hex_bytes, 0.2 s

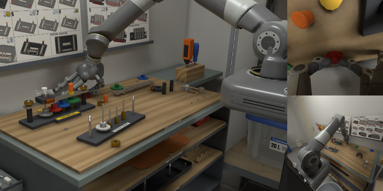R -241 471 1400, -26 92 29, -84 -6 -55, 17, tips 0 -21 158, 30 124 157, 0 19 160, -30 123 159. Base. Camera 1375, 1 32 95, 100 -4 0

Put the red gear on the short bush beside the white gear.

7F88067CC800800800ED08008008008007BD8368007F18018007C4847800800800
